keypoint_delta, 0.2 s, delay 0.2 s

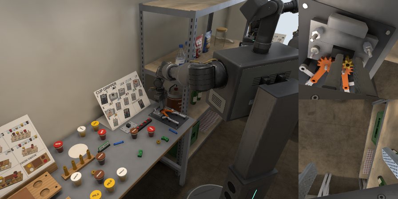R 637 507 1264, 0 100 0, -94 0 34, 110. L 92 924 1295, 14 98 -10, 58 0 81, 19. Base. Camera 983, -1 55 83, 100 1 0

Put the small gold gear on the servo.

R500500500 L501512500494499493504499507 B500500500
